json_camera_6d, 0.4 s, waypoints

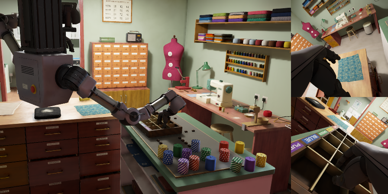R 104 186 1741, -14 93 33, -46 -35 81, 17, tips 15 30 125, 22 63 125, 5 63 125, -11 40 65, -27 38 59. L -579 -335 1970, -3 97 24, -64 16 -75, 96, tips 15 12 123, 26 -105 124, 5 -106 125, -16 -106 122, -40 -102 103. Base. Camera 1545, 3 -97 -24
{"right": {"position": [0.104, 0.186, 1.741], "rotation": [-0.877, 0.033, -0.480, -0.459, -0.354, 0.815], "gripper": 0.017, "thumb": [0.015, 0.030, 0.125], "index": [0.022, 0.063, 0.125], "middle": [0.005, 0.063, 0.125], "ring": [-0.011, 0.040, 0.065], "little": [-0.027, 0.038, 0.059]}, "left": {"position": [-0.579, -0.335, 1.970], "rotation": [0.765, 0.179, -0.618, -0.643, 0.164, -0.748], "gripper": 0.096, "thumb": [0.015, 0.012, 0.123], "index": [0.026, -0.105, 0.124], "middle": [0.005, -0.106, 0.125], "ring": [-0.016, -0.106, 0.122], "little": [-0.040, -0.102, 0.103]}, "base": [0.000, 0.000, 0.000]}

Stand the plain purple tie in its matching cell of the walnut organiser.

{"right": {"position": [0.130, 0.138, 1.710], "rotation": [-0.942, 0.008, -0.336, -0.322, -0.310, 0.895], "gripper": 0.023, "thumb": [0.015, 0.026, 0.125], "index": [0.022, 0.068, 0.125], "middle": [0.005, 0.068, 0.125], "ring": [-0.011, 0.041, 0.066], "little": [-0.027, 0.038, 0.060]}, "left": {"position": [-0.579, -0.335, 1.970], "rotation": [0.765, 0.178, -0.618, -0.643, 0.164, -0.748], "gripper": 0.096, "thumb": [0.015, 0.012, 0.123], "index": [0.026, -0.105, 0.124], "middle": [0.005, -0.106, 0.125], "ring": [-0.016, -0.106, 0.122], "little": [-0.040, -0.102, 0.103]}, "base": [0.000, 0.000, 0.000]}
